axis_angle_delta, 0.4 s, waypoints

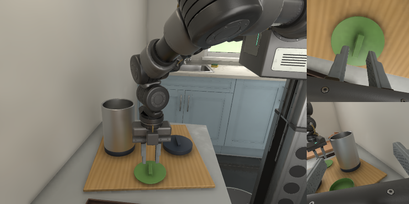R 598 -60 237, 29 96 0, 96 -29 1, 110. L 454 387 67, 0 0 -100, -95 -33 0, 30. Camera 348 854 432, 20 -92 -34, -97 -22 3

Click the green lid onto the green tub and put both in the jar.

right position: 0.0 0.0 0.0
left position: 0.1 0.1 -3.2; rotation: -0.37 -0.80 -0.47 0.5
